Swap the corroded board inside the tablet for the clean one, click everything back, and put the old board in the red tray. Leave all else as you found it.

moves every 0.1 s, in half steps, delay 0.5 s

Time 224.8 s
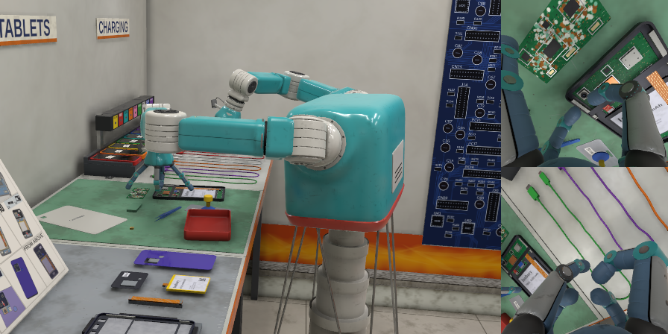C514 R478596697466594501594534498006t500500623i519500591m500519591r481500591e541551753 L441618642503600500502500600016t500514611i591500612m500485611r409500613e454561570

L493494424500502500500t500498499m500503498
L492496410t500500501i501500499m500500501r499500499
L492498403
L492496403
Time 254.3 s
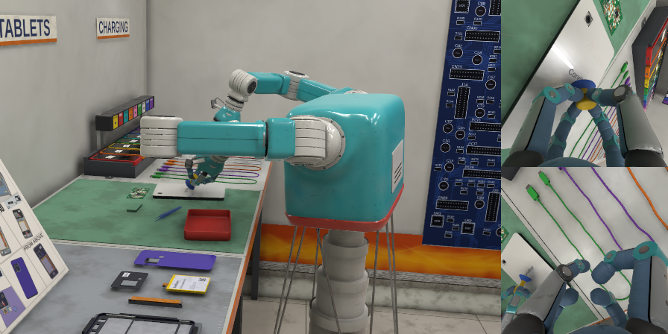C514 R478596697466594501594534498006t500500623i519500591m500519591r481500591e541551753 L465608649453573549413453487011t500512620i511500620m500488620r487500622e453559561

L501518497520500521500
L503520497515500514500
L504516499
L503514501501500502500
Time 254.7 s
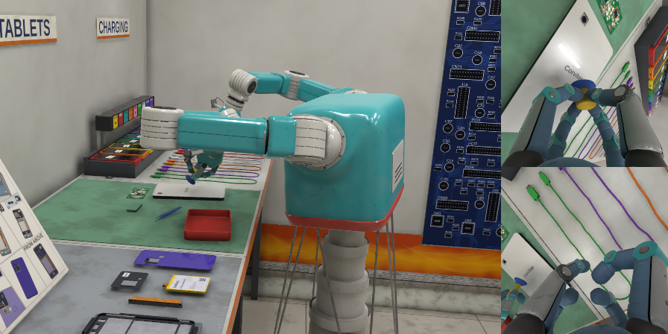C514 R478596697466594501594534498006t500500623i519500591m500519591r481500591e541551753 L466606649455575548412455488011t500512620i511500620m500488620r487500622e453557561

L500512500
L501506497
L502500499
hold
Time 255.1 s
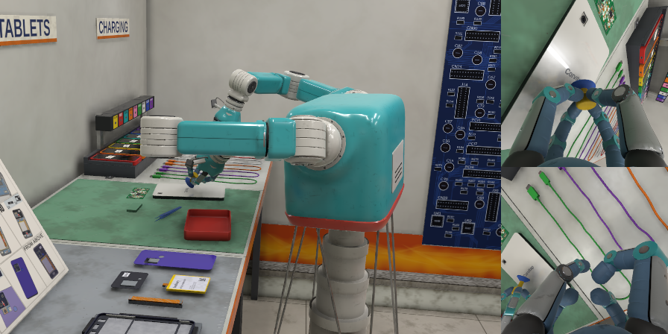C514 R478596697466594501594534498006t500500623i519500591m500519591r481500591e541551753 L466610649449566555416448483011t500512620i511500620m500488620r487500622e453563560

Lt500473477i461500459m500539458
L502502499
L502508499
L501518497
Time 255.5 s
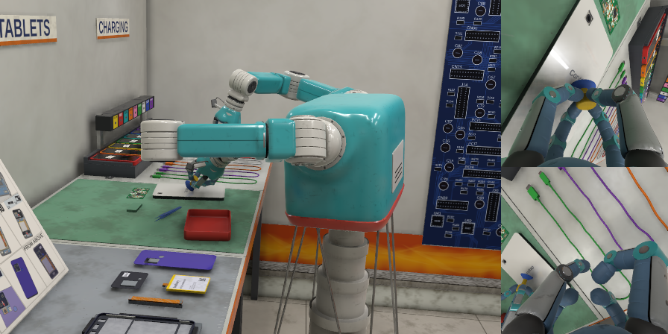C514 R478596697466594501594534498006t500500623i519500591m500519591r481500591e541551753 L466612649448565555417448483011t500512620i511500620m500488620r487500622e453564560

L501526497
L499532498t500472477i462500461m500539460
L499532498
L497528499
L497514499e499492503
